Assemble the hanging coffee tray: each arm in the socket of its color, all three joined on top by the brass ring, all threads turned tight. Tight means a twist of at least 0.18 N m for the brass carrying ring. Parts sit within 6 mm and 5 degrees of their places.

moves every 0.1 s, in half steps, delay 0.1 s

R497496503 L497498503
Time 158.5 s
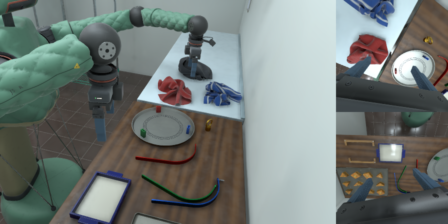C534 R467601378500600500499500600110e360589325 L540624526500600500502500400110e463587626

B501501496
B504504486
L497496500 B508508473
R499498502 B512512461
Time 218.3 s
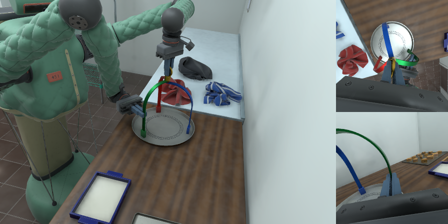C534 R488648459568500427427500432003e438540435 L509609480500600500416500446007e524568604

L498498499500608500500
L498498499500608500500e515536492
L497496500500608500500
L496498499500608500500e513534490
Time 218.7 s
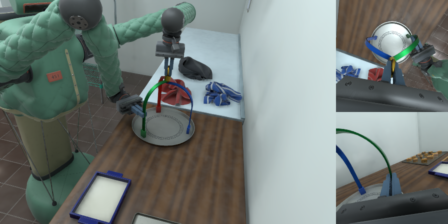C534 R488648459568500427427500432003e438540435 L509609480500600500404500526007e527574603

L496498499500608500500
L496498499500612500500e512532492
L496496499500612500500
L496496499500610500500e511530491
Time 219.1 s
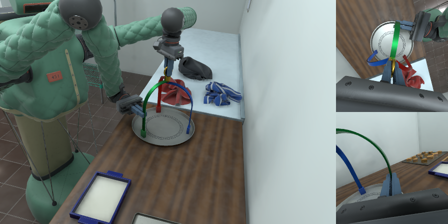C534 R488648459568500427427500432003e438540435 L509610480500600500455500589007e529580601

L498498499500608500500
L498496499500610500500e511534491
L497498500500610500500
L496498499500610500500e509530492
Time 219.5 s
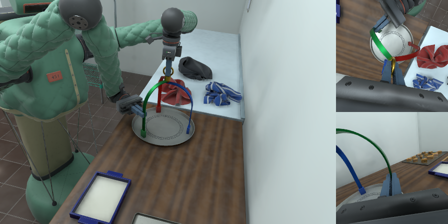C534 R488648459568500426426500432003e438540435 L509610480500600500535500594007e531586599

L496498499500612500500
L497496497500610500500e509532489
L498496499500610500500
L497498500500600500540e506528492
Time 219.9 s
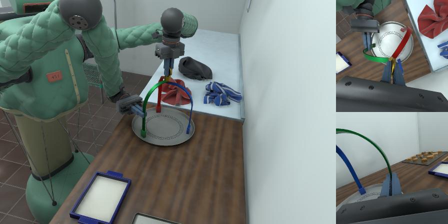C534 R488648459568500426426500432003e438540435 L509610480500600500593500536007e533591597

L496498499500564500540
L496498499500520500540
L497496497500504500529
hold
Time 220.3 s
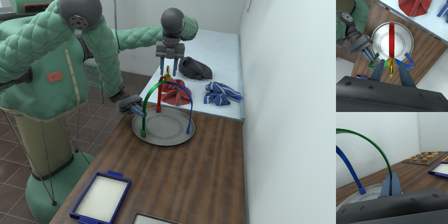C534 R488648459568500427427500432003e438540435 L509610480500600500600500498056e533593596

L497498500
hold
hold
hold
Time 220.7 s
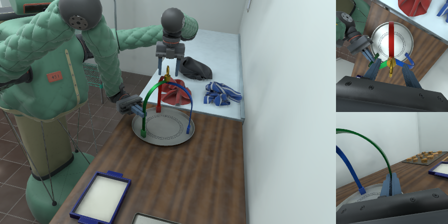C534 R488648459568500427427500432003e438540435 L509610480500600500600500498058e533593597

L496496499500452500500
L496496499500406500500e496486507
L497496500501394498500
L497496500500392497500e495482509
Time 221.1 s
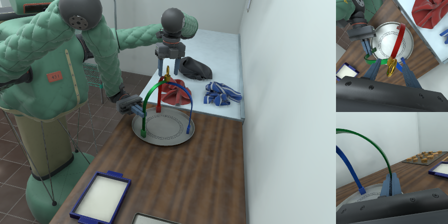C534 R488648459568500427427500432003e438540435 L509610481500600501586500551058e532589598

L497498497498390499500
L496496499500392500500e494478508
L496496499500390500500
L497496500500392500500e494480508
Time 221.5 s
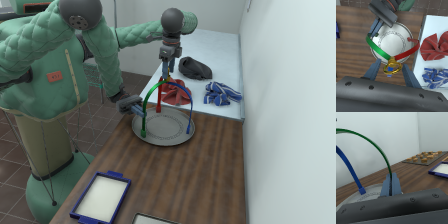C534 R488648459568500427427500432003e438540435 L509609480500600500519500598058e530584600

L498498499500390500500
L498496499500390500500e493480505
L496496499500390500500
L496496499500390500500e493482505
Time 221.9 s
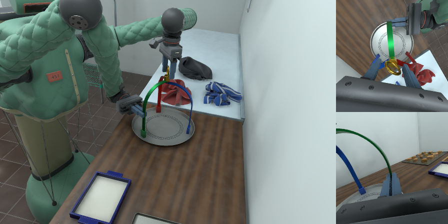C534 R488648459568500427427500432003e438540435 L509610480499600500440500580058e529578602

L497498500500392500500
L497498500500390500500e490476505
L496496499501390498500
L496496499501392498500e492476501
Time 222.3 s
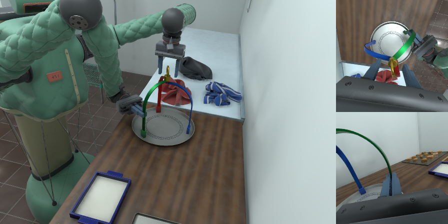C534 R488648459568500427427500432003e438540435 L509610480500600500400500509058e526572603

L497498497500392500500
L498496499500392500500e490478505
L497496500500390500500
L497496500498392499500e489476504
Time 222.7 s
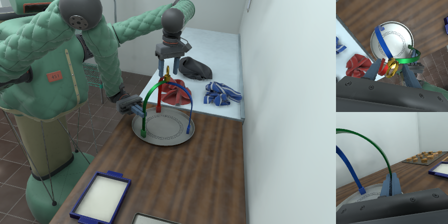C534 R488648459568500427427500432003e438540435 L509610480500600500427500432058e523565604

L496498499498392499500
L496496499500394500500e487474500
L498496499500392500500
L497496500500392500500e486472498
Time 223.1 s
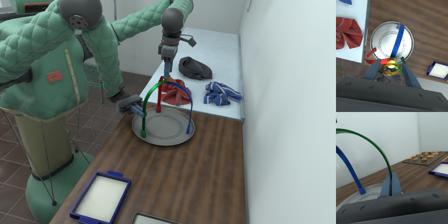C534 R488648459568500427427500432003e438540435 L509610480500600500500500400058e520558605

L496498499500388500500
L496496499500392500460e485470496
L497496500500390500460
L497496500500398500460e483470496
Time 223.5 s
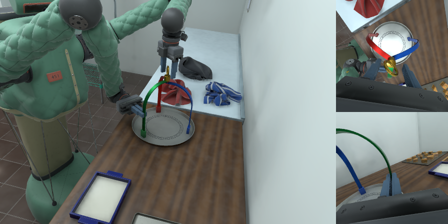C534 R488648459568500427427500432003e438540435 L509609480500600500575500434048e515550606

L498498499500438500460
L497496497501480498473
hold
hold
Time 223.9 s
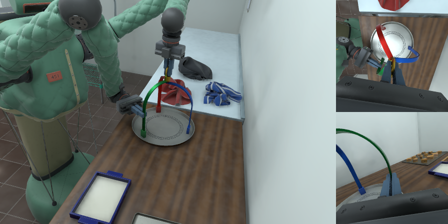C534 R488648459568500426426500432003e438540435 L509610480500600500590500457007e513547605

L497498500
hold
hold
L497498500500546500500
L497498500500592500500e525540495
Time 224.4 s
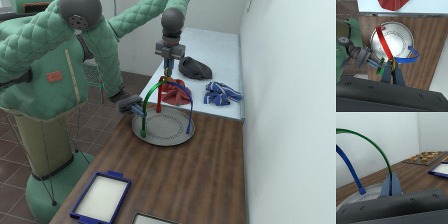C534 R488648459568500426426500432003e438540435 L509610480500600500588500452007e515549606

L498498499500606500500
L497498497500608500500e525542495
L496498499498608499500
L496498499498610499500e522540495
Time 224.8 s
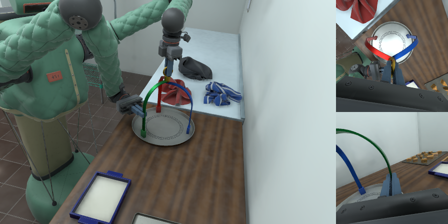C534 R488648459568500426426500432003e438540435 L509610480499600500526501403007e519557605

L498496499498610499500
L498496499498610499500e519538493
L497498497498608499500
L496496499500608497500e516534490
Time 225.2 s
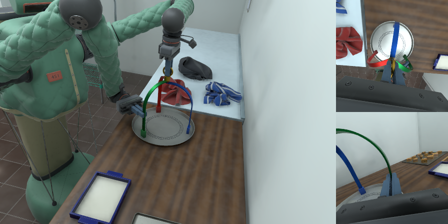C534 R488648459568500427427500432003e438540435 L509610480499600500445499416007e523565604

L497496500498608499500
L497496500498610499500e515536494
L497498500500612500500
L497498497500608500500e515532489
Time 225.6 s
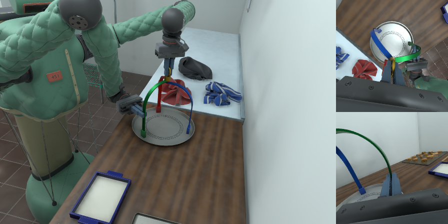C534 R488648459568500427427500432003e438540435 L509610480500600500401500485007e526571603

L497498497500608500500
L496498499500608500500e513534490
L497498500500610500500
L497498500500608500500e512534492
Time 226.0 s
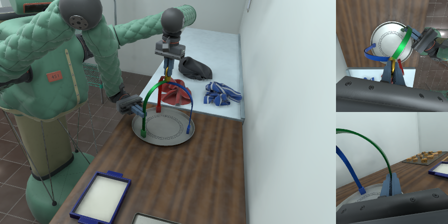C534 R488648459568500427427500432003e438540435 L509610480500600500423500563007e528577602

L496498499502608501500
L496498499502610501500e512534492
L498498499500608503500
L497498500500610503500e511534491
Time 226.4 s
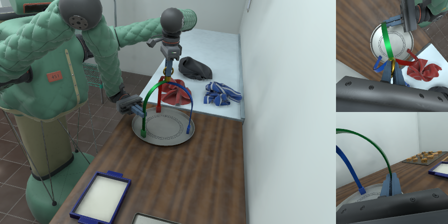C534 R488648459568500427427500432003e438540435 L509610480501600500494500600007e530583600

L497498500500610503500
L497498500502608501500e509530489
L496498499502612501500
L497498497502610501500e509532489
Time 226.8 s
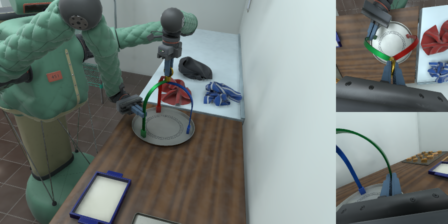C534 R488648459568500426426500432003e438540435 L509610480501600500570499571007e532589598

L497498497502608501500
L497498500500602500540e506528492
L497498500500564500540
L496498499500522500540
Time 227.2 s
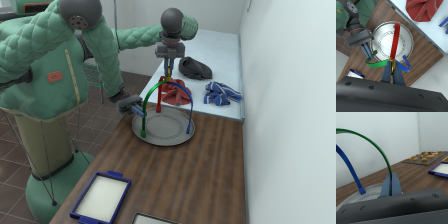C534 R488648459568500427427500432003e438540435 L509610481500600500600500502009e533593597

L497498497500504500537
hold
hold
hold
